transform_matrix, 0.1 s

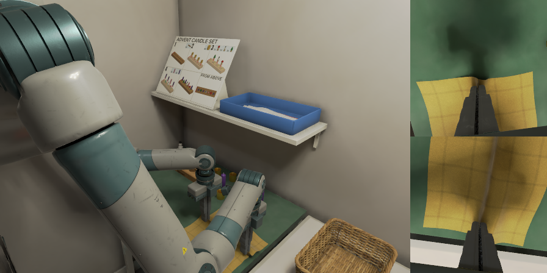R 505 -284 26, 0 0 -100, 100 -1 0, 2. L 512 -86 25, 0 0 -100, 100 -1 0, 2. Base. Camera -4 -648 705, 62 67 -41, 74 -68 0
right matrix: 0.007 1.000 -0.001 0.505 1.000 -0.007 0.002 -0.284 0.002 -0.001 -1.000 0.026; gripper: 0.002
left matrix: 0.007 1.000 0.000 0.512 1.000 -0.007 -0.004 -0.086 -0.004 0.000 -1.000 0.025; gripper: 0.002
base: 0.000 0.000 0.000

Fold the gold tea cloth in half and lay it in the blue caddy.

right matrix: 0.014 1.000 0.002 0.506 1.000 -0.014 0.000 -0.284 0.000 0.002 -1.000 0.047
left matrix: 0.014 1.000 0.001 0.513 1.000 -0.014 0.001 -0.085 0.001 0.001 -1.000 0.045
